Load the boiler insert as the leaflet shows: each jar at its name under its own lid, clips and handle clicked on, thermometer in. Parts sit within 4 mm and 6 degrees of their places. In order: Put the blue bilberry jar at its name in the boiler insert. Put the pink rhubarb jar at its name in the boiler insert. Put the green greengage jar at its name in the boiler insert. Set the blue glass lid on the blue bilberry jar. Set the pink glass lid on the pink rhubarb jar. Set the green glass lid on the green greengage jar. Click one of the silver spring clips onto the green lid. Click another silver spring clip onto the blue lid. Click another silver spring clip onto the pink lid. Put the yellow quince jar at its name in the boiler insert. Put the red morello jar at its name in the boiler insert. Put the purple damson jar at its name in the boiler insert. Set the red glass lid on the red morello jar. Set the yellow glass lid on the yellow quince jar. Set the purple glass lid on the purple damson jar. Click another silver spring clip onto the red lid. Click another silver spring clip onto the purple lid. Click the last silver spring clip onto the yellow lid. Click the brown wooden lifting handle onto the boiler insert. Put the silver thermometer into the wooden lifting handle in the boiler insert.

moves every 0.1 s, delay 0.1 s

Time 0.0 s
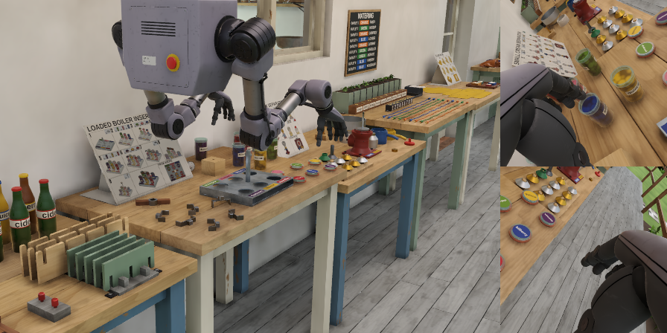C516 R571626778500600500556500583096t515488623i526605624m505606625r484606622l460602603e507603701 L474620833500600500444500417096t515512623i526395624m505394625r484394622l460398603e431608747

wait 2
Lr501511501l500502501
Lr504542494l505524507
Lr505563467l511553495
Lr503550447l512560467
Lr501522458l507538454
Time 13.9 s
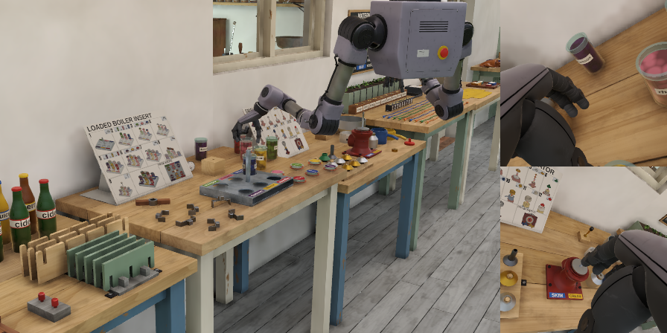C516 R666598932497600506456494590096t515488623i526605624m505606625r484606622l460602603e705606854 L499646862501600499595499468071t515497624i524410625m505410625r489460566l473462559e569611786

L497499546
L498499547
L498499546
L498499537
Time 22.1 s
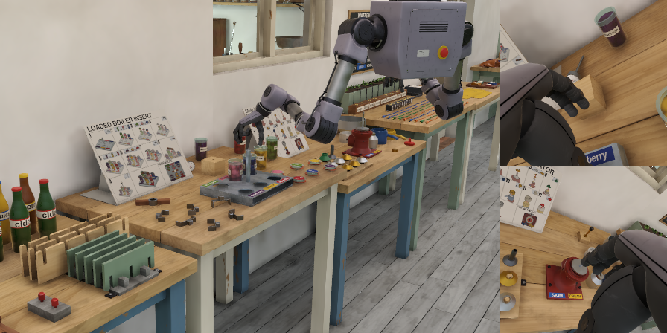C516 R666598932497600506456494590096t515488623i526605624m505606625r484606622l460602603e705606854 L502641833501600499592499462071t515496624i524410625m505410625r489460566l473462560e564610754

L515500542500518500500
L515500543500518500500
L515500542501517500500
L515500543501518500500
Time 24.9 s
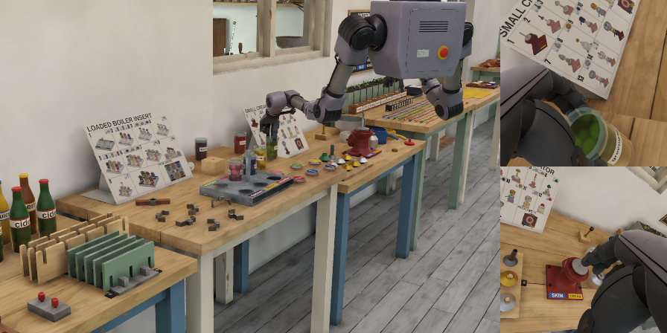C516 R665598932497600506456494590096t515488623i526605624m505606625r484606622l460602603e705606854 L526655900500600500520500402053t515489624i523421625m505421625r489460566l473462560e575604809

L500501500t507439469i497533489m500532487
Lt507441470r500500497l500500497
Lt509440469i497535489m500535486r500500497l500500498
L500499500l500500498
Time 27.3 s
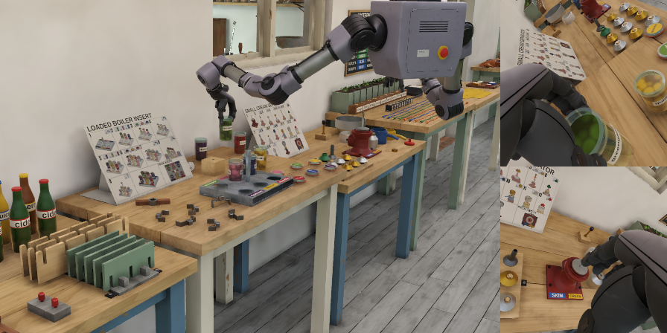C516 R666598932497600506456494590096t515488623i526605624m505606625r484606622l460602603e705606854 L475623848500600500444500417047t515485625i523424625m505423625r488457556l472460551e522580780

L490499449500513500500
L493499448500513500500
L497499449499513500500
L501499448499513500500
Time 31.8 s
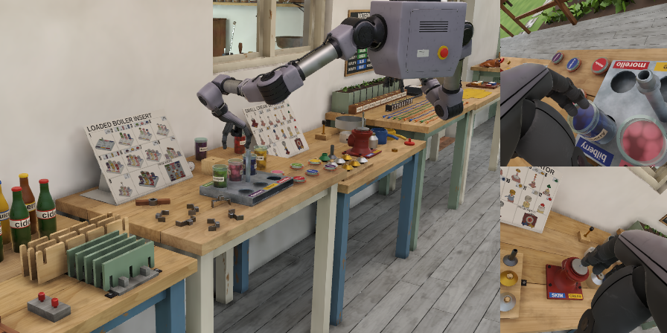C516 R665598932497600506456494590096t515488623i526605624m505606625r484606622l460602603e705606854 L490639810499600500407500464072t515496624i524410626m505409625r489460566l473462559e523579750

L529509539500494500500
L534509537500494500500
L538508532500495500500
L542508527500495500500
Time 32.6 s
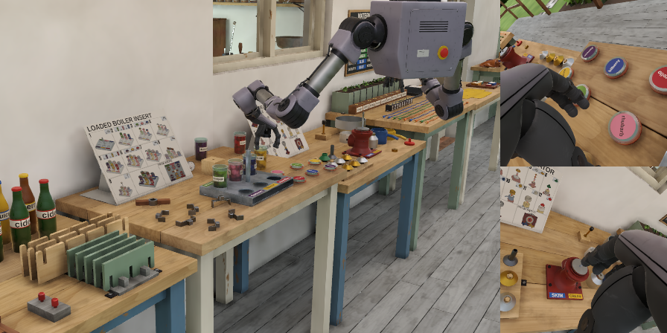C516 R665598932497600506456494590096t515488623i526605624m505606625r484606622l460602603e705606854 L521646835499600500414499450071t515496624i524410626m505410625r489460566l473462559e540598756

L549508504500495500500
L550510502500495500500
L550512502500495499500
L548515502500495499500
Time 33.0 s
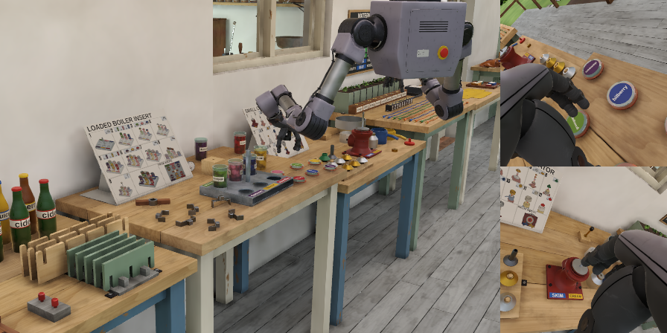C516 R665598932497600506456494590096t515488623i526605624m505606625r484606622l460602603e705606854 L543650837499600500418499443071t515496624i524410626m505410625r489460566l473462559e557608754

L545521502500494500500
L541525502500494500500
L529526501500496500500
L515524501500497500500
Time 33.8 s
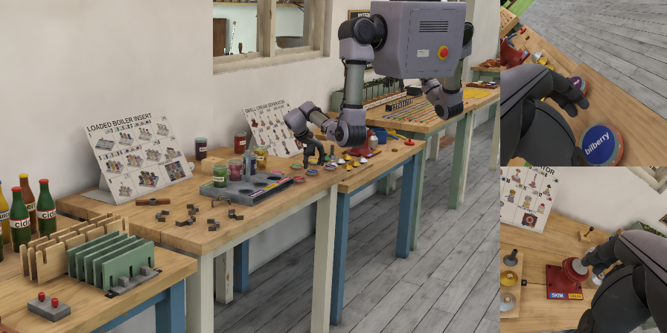C516 R665598932497600506456494590096t515488623i526605624m505606625r484606622l460602603e705606854 L567665838500600500425500434071t515496624i524410626m505410625r489460566l473462559e589615757

L500513501t500499500m500502500
L500525501t500495500i500503500m500505500
L500520500m500505500
L499508500t500495500i500503500m500505500
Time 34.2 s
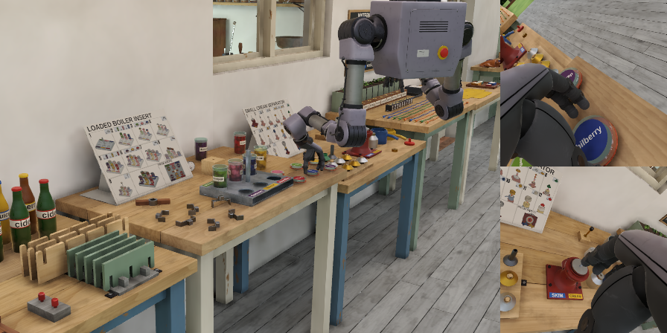C516 R666598932497600506456494590096t515488623i526605624m505606625r484606622l460602603e705606854 L567672838500600500425500434066t515493624i524412626m505413625r489460566l473462559e589615758

L499503500t500496500i500503500m500505500
Lt500496500i500503500m500505500
Lt500496500i500503500m500505500
Lt500496500i500503500m500505500
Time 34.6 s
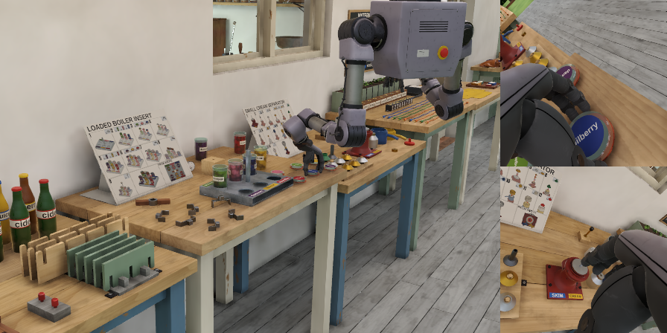C516 R665598932497600506456494590096t515488623i526605624m505606625r484606622l460602603e705606854 L567673838500600500425500434057t515489624i524415626m505419626r489460566l473462559e589615758

Lt500501500i500504500m500500499
Li500504500m500499500
Li500504500
L500501500i500505500
Lt500498500i500500499m500501500
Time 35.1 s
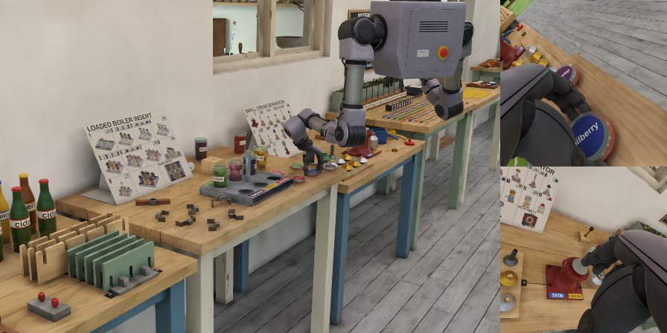C516 R665598932497600506456494590096t515488623i526605624m505606625r484606622l460602603e705606854 L567673838500600500425500434056t515490624i524420626m505419626r489460566l473462559e589615758

L500499500t502473496i499511498m500513497r500499499l500500499
L500494500t505450484i498523495m500524492r500500497l500500497
L499487499t507438470i497533490m500531487
L491475497500502500500t507440471i497534490r500500497
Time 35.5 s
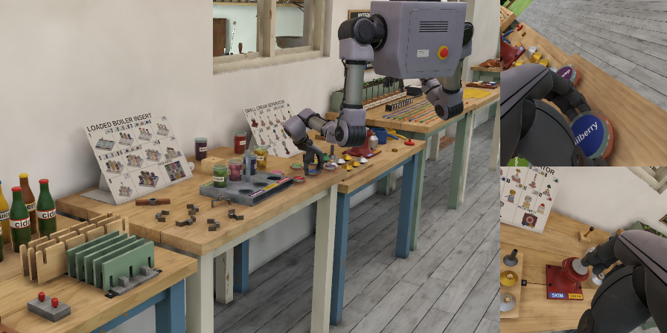C516 R665598932497600506456494590096t515488623i526605624m505606625r484606622l460602603e705606854 L567672838500600500425500434051t515486624i523421625m505421625r489460564l473462558e589615758

L482466493500504500500t509439469i497537488m500534486r500500497l500500498
L471465490500505501500l500500498
L464471487500505500500t511439468i497535489r500500497l500500498
L461478485500504499500t512437467m500532487l500499498
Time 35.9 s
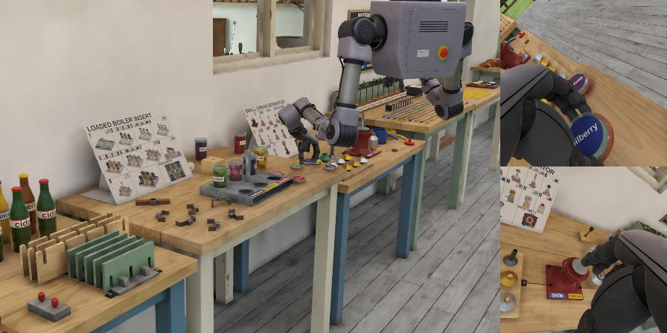C516 R666598932497600506456494590096t515488623i526605624m505606625r484606622l460602603e705606854 L559660835499600500422499438049t512487625i523423625m505422625r489460561l473462555e578613753

L459481484500504499500r500499497l500499498
L457483483500505500500
L457485484500505500500r500499498l500499498
L457486484500504500500
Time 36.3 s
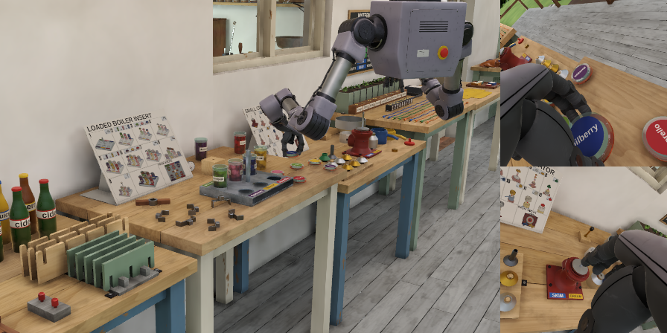C516 R665598932497600506456494590096t515488623i526605624m505606625r484606622l460602603e705606854 L542651829500600500418500443050t512487625i523423625m505422625r488459557l473461553e552602744

L457487484500504500500
L456488484500505500500r500498499l500499499
L457489484500504500500
L457491483500504500500
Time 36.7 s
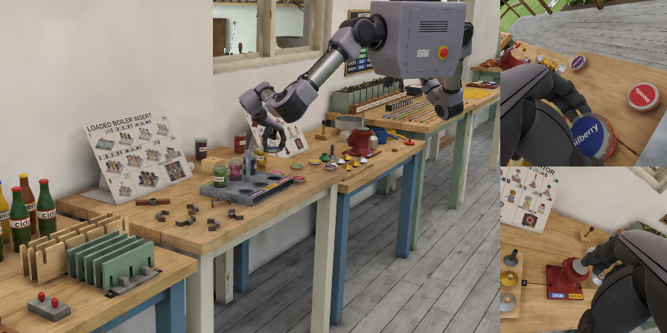C516 R665598932497600506456494590096t515488623i526605624m505606625r484606622l460602603e705606854 L523645822500600500414500449050t512487625i523423625m505422625r488458556l472460551e533586739

L457494483499504500500
L465499487499504500500
L477504491500503500500t512441472i497531491m500529489
L489505496
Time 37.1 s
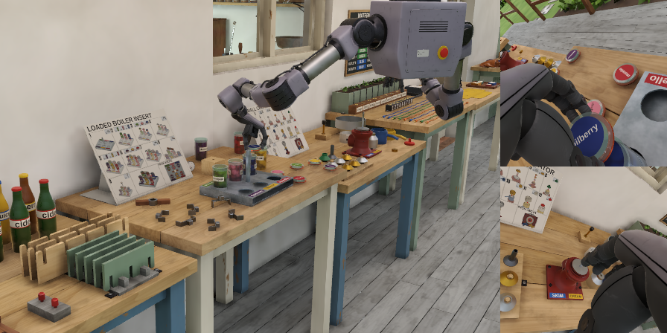C516 R665598932497600506456494590096t515488623i526605624m505606625r484606622l460602603e705606854 L505642815500600500411500454050t512487625i523423625m505422625r488457555l472460551e525578742

Lt510445477i498528493m500526491
L500500500t506451482i498526494m500523493
hold
L500501500t504452482i498527493m500523492
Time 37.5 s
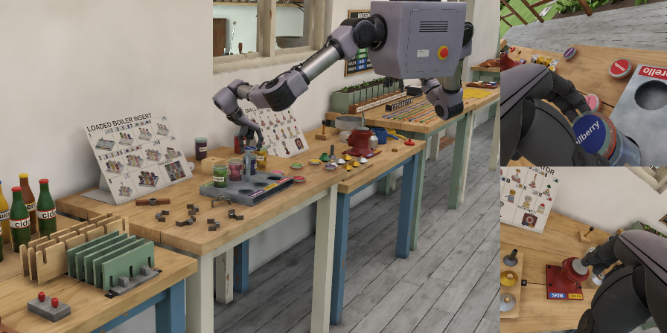C516 R665598932497600506456494590096t515488623i526605624m505606625r484606622l460602603e705606854 L502643814500600500410500456050t518486625i523421626m505422625r488457555l472460551e525579743

L500505501498500501500
L500509502497500502500
L500510502498500501500
L500509500
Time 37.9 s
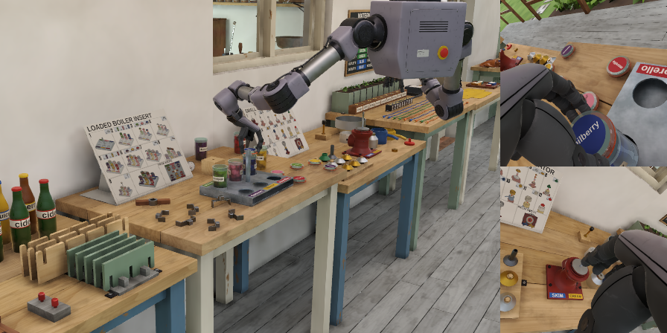C516 R665598932497600506456494590096t515488623i526605624m505606625r484606622l460602603e705606854 L502646814499600498410498456050t518486625i523421626m505422625r488457555l472460551e527582745

L500505500
Lt503452482
Lt503449480i498528493m500525492
hold
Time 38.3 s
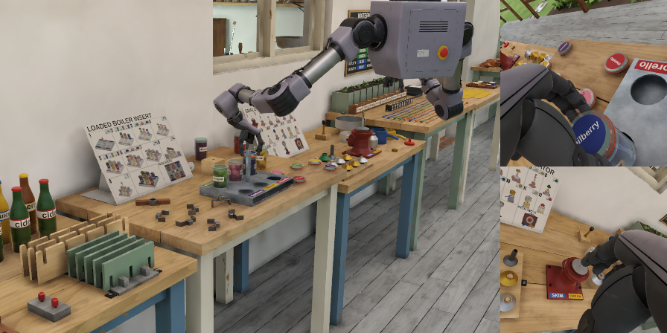C516 R665598932497600506456494590096t515488623i526605624m505606625r484606622l460602603e705606854 L502648814499600497410497456050t518486625i523421626m505422625r488457555l472460551e528584746

Lt502460488i498521495m500519494
Lt501486498i499507499m500507498
L500500501t501500500i500499500m500501500
Lt501500500m500499500
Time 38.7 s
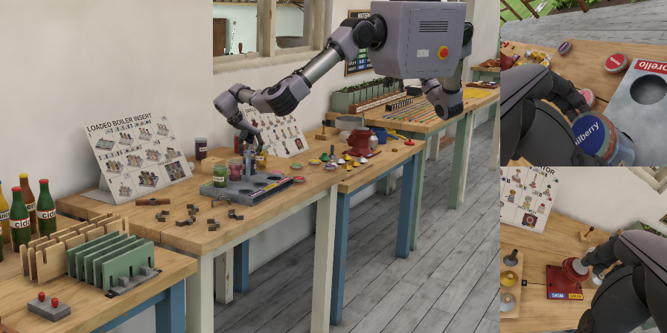C516 R665598932497600506456494590096t515488623i526605624m505606625r484606622l460602603e705606854 L502648814499600497410497456051t516487625i523422625m505422625r488457555l472460551e528584746

L500499500t501499500i500499500m500499500
Lt501499500i500499500m500499500
L500498500t501501500i500497500m500497500
L500491501t500504499i501493500m500493500r500501503l500501502
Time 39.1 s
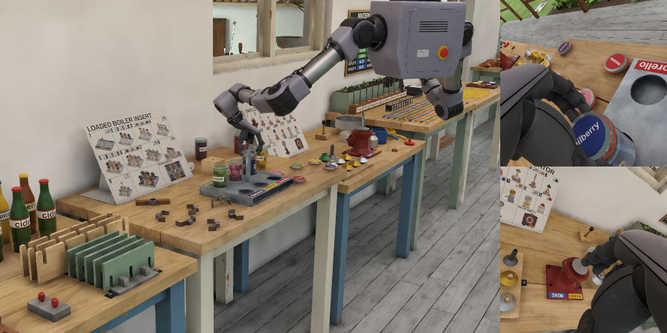C516 R665598932497600506456494590096t515488623i526605624m505606625r484606622l460602603e705606854 L502648814499600497410497456055t517490625i524419626m505420625r488457555l472460551e528584746

L501482502t498507499i501491500m500491500r500503506l500501504
L504471507i501490500m500490500r500503507l500501505
L509468516t498504500r500501506l500501505
L514486527501500499500t499501501i500498500m500497500r500500504l500501504
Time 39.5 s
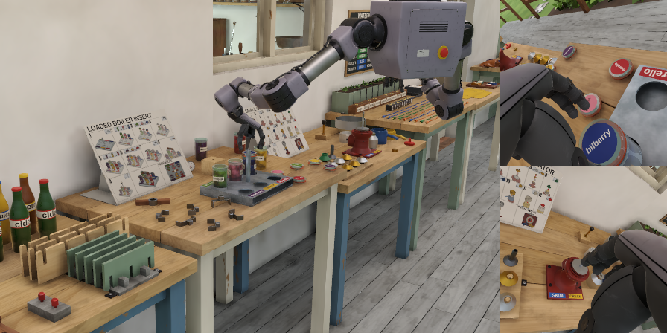C516 R665598932497600506456494590096t515488623i526605624m505606625r484606622l460602603e705606854 L503638816498600497410497456073t516496624i525408626m505409626r489460562l473461555e524578744

L520509534i500501500m500501500r500500503l500501503
L527523532t500499501i500503500m500502500l500501502
L532526526t500499500m500502500
L536527516501500500500i500502500
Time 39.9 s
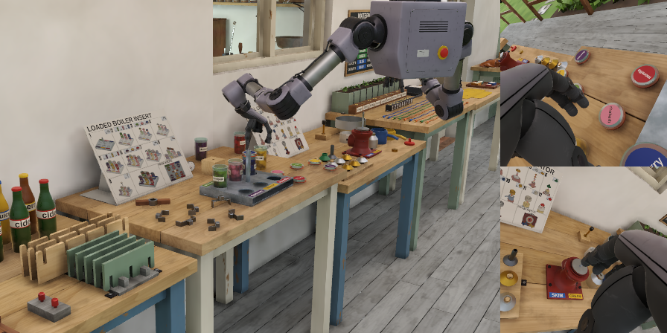C516 R666598932497600506457494590096t515488623i526605624m505606625r484606622l460602603e705606854 L511641828499600498410499456073t515497625i525409626m505409625r489460565l473462559e531590754

L538528508m500501500
L533533503
L525537502501500500500
L514534500
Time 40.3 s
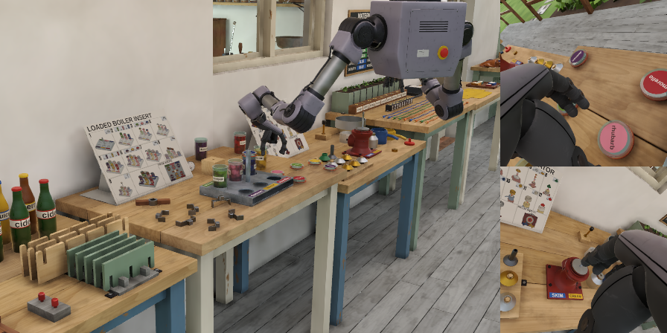C516 R665598932497600506456494590096t515488623i526605624m505606625r484606622l460602603e705606854 L526654833499600499410499456071t515496625i524410626m505410626r489460566l473463559e546602758

L506528500
L502516500
hold
hold
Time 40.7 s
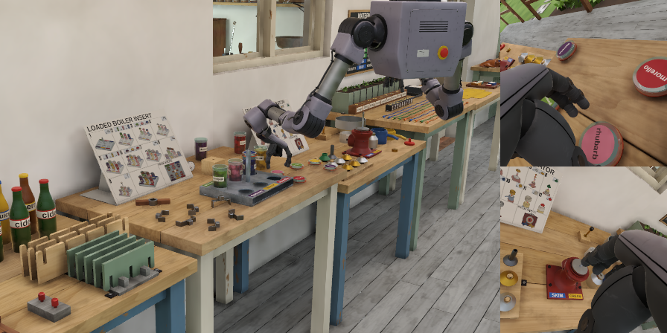C516 R666598932497600506456494590096t515488623i526605624m505606625r484606622l460602603e705606854 L530666833500600499410499456071t515496625i524410626m505410626r489460566l473463559e553606761

hold
hold
hold
L499512501501501500500t500497500i500502500m500503500
L499523501t500496500i500504500m500505500
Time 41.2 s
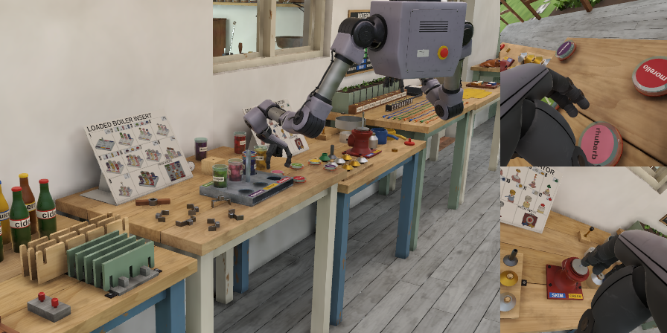C516 R665598932497600506456494590096t515488623i526605624m505606625r484606622l460602603e705606854 L530666833499600500410499456071t515496625i524410626m505410626r489460566l473463559e553607762

L501519501t500496500m500505500
L501509500t500496500i500504500m500505500
Lt500496500i500504500m500505500
Lt500496500i500504500m500505500
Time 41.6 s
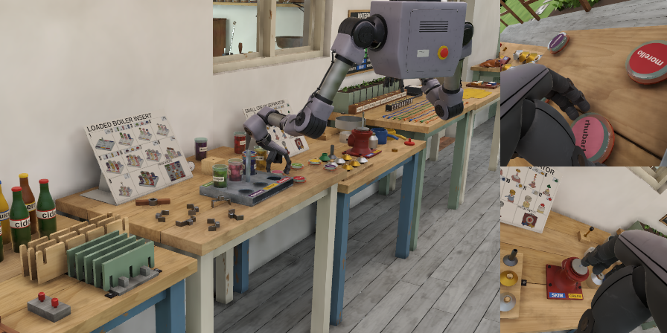C516 R666598932497600506456494590096t515488623i526605624m505606625r484606622l460602603e705606854 L530673833500600500410500456062t515492625i524414626m505416626r489460566l473463559e555607764

L500500500t500496500i500504500m500505500
Lt500496500i500505500m500505500
Lt500501500i500505500m500500499
L500501500i500505500
Lt501475496i499511498m500512497r500500499l500500499
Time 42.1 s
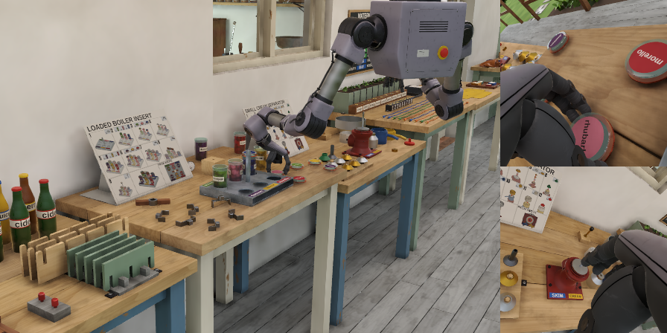C516 R665598932497600506456494590096t515488623i526605624m505606625r484606622l460602603e705606854 L530673833499600500410500456055t515490625i523421626m505420625r489460566l473463559e555608764

Lt504450485i498522495m500524493r500500497l500500498
Lt507436469i497532490m500531487l500500497
L500499500t508438470m500531487r500500497
L500494500t509437468i497534489m500534486r500500497l500500498
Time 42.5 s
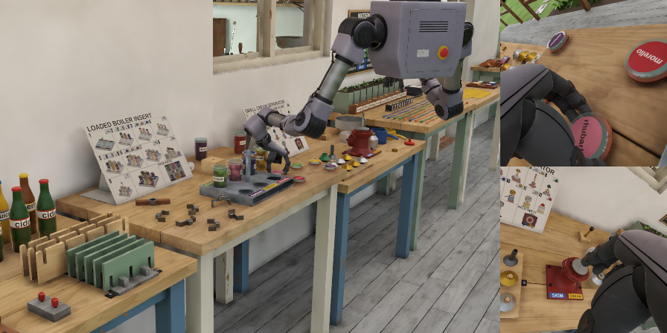C516 R665598932497600506456494590096t515488623i526605624m505606625r484606622l460602603e705606854 L530673833499600500410500456050t513487624i523422625m505422625r489460563l473463557e555608764

L500487500t511438468l500500498
L498472499500502500500r500500497l500500498
L497458497500503500500
L493453494500504500500t512436466i497532489r500499497l500499498
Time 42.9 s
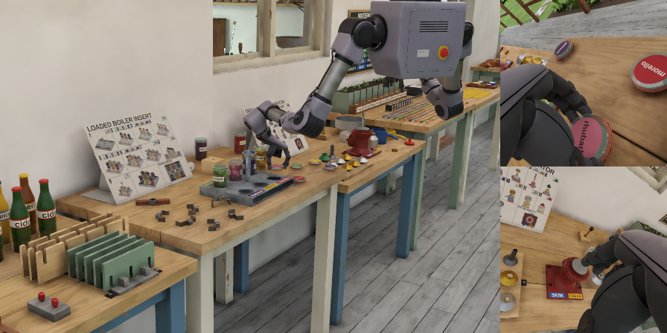C516 R666598932497600506456494590096t515488623i526605624m505606625r484606622l460602603e705606854 L530664833499600500409499458050t512488625i523424625m505423625r489460559l473463554e553606762

L490455490500505499500
L484459484500505499500
L478464478500504499500m500532487r500499499l500499498
L472474474499504499500
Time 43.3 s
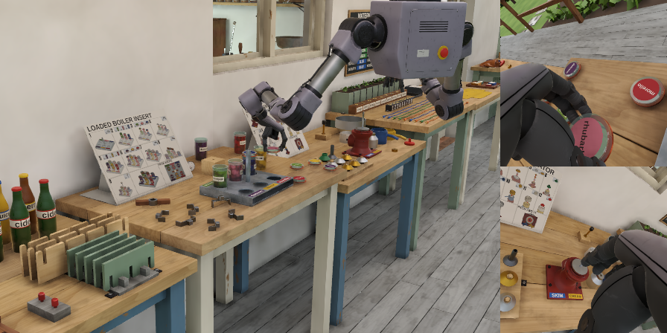C516 R665598932497600506456494590096t515488623i526605624m505606625r484606622l460602603e705606854 L524645828499600501407499464050t513488625i523424625m505423625r488459557l473462553e540597753

L468482470500505500500
L466491467500505500500r500499499l500499499
L466498467500504499500
L466503467500504499500
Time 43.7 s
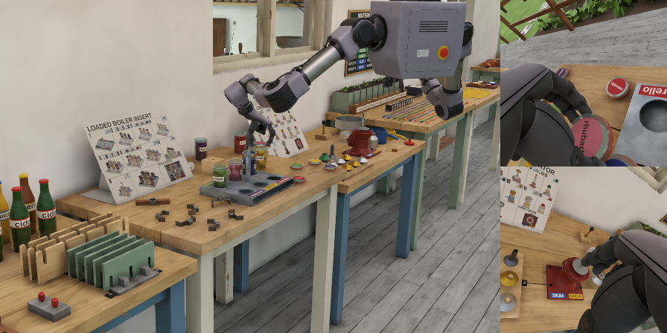C516 R665598932497600506456494590096t515488623i526605624m505606625r484606622l460602603e705606854 L509639812500600501404500472050t514488625i523424625m505423625r488457556l472460551e525577741

L465504466499505500500
L466506467499505500500
L467507469500504501500
L474508474500503501500
